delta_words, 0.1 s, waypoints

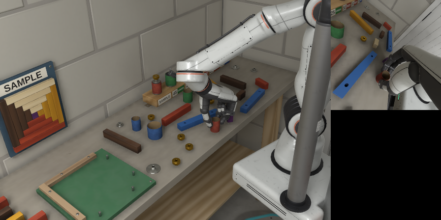R 141 787 1145, 0 100 0, 79 0 61, 26, tips 22 44 176, 33 91 178, 8 91 177, -14 58 86, -30 57 77. Base. Camera 832, -3 54 84, 100 5 0

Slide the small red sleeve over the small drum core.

R up 1 close 15t502518494i498490497m500491497r500501497l500501498 B500501500
